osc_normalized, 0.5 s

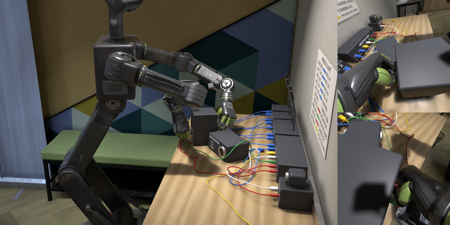R 356 -44 32, 39 27 -88, -1 -96 -29, 7, tips 15 33 105, 17 65 108, 7 44 65, -10 42 58, -22 41 52. L 489 -31 72, -40 -13 -91, -29 96 -1, 2, tips 15 -38 124, 24 -54 125, 6 -56 125, -10 -40 66, -22 -39 60. Base. Camera 169 -1741 794, 4 94 -35, 100 -5 0

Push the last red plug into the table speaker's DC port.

[-0.088, -0.005, 0.007, 0.000, 0.000, 0.000, 0.86, 0.006, 0.008, 0.004, 0.003, -0.015, -0.004, -0.006, -0.002, 0.039, 0.001, -0.003, 0.031, 0.004, -0.001, 0.015, 0.000, -0.003, 0.000, 0.000, 0.000, 0.000, 0.96, 0.000, 0.000, 0.000, 0.000, 0.000, 0.000, 0.003, -0.007, 0.003, 0.000, 0.000, 0.000, 0.000, 0.000, 0.000, 0.000, 0.000, 0.000]
